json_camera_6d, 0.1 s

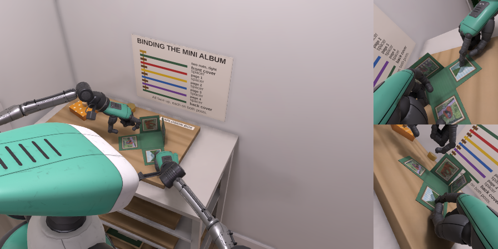R -91 170 1179, -8 53 84, -17 -84 51, 0, tips 32 78 94, 29 110 121, 6 40 64, -10 38 59, -22 38 54. L -231 28 1211, 4 74 67, -98 16 -11, 33, tips 15 -13 109, 15 -80 110, 6 -44 74, -10 -40 66, -21 -39 59. Base. Camera 925, 2 -75 -66
{"right": {"position": [-0.091, 0.170, 1.179], "rotation": [-0.982, 0.101, -0.159, -0.170, -0.842, 0.513], "gripper": 0.000, "thumb": [0.032, 0.078, 0.094], "index": [0.029, 0.110, 0.121], "middle": [0.006, 0.040, 0.064], "ring": [-0.010, 0.038, 0.059], "little": [-0.022, 0.038, 0.054]}, "left": {"position": [-0.231, 0.028, 1.211], "rotation": [0.190, 0.654, -0.732, -0.981, 0.157, -0.114], "gripper": 0.033, "thumb": [0.015, -0.013, 0.109], "index": [0.015, -0.080, 0.110], "middle": [0.006, -0.044, 0.074], "ring": [-0.010, -0.040, 0.066], "little": [-0.021, -0.039, 0.059]}, "base": [0.000, 0.000, 0.000]}

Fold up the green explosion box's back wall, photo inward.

{"right": {"position": [-0.088, 0.177, 1.184], "rotation": [-0.984, 0.099, -0.149, -0.165, -0.824, 0.542], "gripper": 0.000, "thumb": [0.032, 0.078, 0.094], "index": [0.026, 0.100, 0.125], "middle": [0.006, 0.040, 0.064], "ring": [-0.010, 0.038, 0.058], "little": [-0.022, 0.038, 0.054]}, "left": {"position": [-0.242, 0.056, 1.235], "rotation": [0.189, 0.652, -0.735, -0.981, 0.152, -0.117], "gripper": 0.033, "thumb": [0.015, -0.013, 0.109], "index": [0.015, -0.080, 0.110], "middle": [0.006, -0.044, 0.074], "ring": [-0.010, -0.040, 0.066], "little": [-0.021, -0.039, 0.059]}, "base": [0.000, 0.000, 0.000]}
